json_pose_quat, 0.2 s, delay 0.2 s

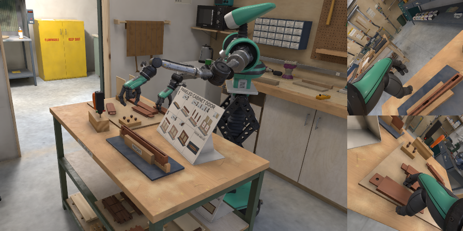R 468 95 45, 1 0 -100, 71 70 1, 67, tips 15 6 124, 24 88 125, 6 88 125, -10 40 66, -21 39 60. L 555 663 263, 5 7 -100, -83 -55 -8, 40, tips 16 -19 124, 23 -75 125, 6 -74 125, -10 -40 66, -22 -39 60. Base. Camera 224 1880 700, 9 -93 -37, -99 -12 6
{"right": {"position": [0.468, 0.095, 0.045], "rotation": [0.002, 0.387, 0.922, 0.002], "gripper": 0.067, "thumb": [0.015, 0.006, 0.124], "index": [0.024, 0.088, 0.125], "middle": [0.006, 0.088, 0.125], "ring": [-0.010, 0.040, 0.066], "little": [-0.021, 0.039, 0.060]}, "left": {"position": [0.555, 0.663, 0.263], "rotation": [0.043, -0.881, 0.471, -0.005], "gripper": 0.040, "thumb": [0.016, -0.019, 0.124], "index": [0.023, -0.075, 0.125], "middle": [0.006, -0.074, 0.125], "ring": [-0.010, -0.040, 0.066], "little": [-0.022, -0.039, 0.060]}, "base": [0.000, 0.000, 0.000]}

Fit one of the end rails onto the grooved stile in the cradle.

{"right": {"position": [0.469, 0.094, 0.029], "rotation": [0.002, 0.390, 0.921, 0.005]}, "left": {"thumb": [0.015, -0.019, 0.124], "ring": [-0.010, -0.040, 0.065], "little": [-0.020, -0.039, 0.060]}}
